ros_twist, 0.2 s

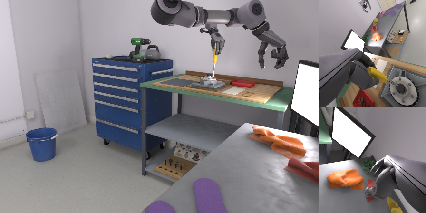R 380 -400 1120, 0 0 -100, 98 -18 0, 41, tips 15 19 124, 23 75 126, 5 75 125, -11 40 66, -27 38 59. L 452 390 1104, 4 3 -100, -21 98 2, 19, tips 14 -29 124, 22 -64 125, 5 -62 125, -12 -43 56, -28 -40 50. Base. Camera -207 -1330 1243, 15 95 -29, 99 -15 1

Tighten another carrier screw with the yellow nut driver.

right_twist: {linear: {x: 0.000, y: 0.000, z: 0.000}, angular: {x: 0.00, y: 0.00, z: 0.00}}
right_gripper: {position: 0.042}
right_thumb: {thumb_x: 0.000, thumb_y: 0.000, thumb_z: 0.000}
right_index: {index_x: 0.000, index_y: 0.000, index_z: 0.000}
right_middle: {middle_x: 0.000, middle_y: 0.000, middle_z: 0.000}
right_ring: {ring_x: 0.000, ring_y: 0.000, ring_z: 0.000}
right_little: {little_x: 0.000, little_y: 0.000, little_z: 0.000}
left_twist: {linear: {x: -0.001, y: -0.003, z: 0.000}, angular: {x: 0.00, y: 0.01, z: 2.25}}
left_gripper: {position: 0.005}
left_thumb: {thumb_x: 0.000, thumb_y: 0.000, thumb_z: 0.000}
left_index: {index_x: 0.000, index_y: 0.000, index_z: 0.000}
left_middle: {middle_x: 0.000, middle_y: 0.000, middle_z: 0.000}
left_ring: {ring_x: 0.000, ring_y: 0.000, ring_z: 0.000}
left_little: {little_x: 0.000, little_y: 0.000, little_z: 0.000}
cmd_vel: {linear: {x: 0.000, y: 0.000}, angular: {z: 0.00}}
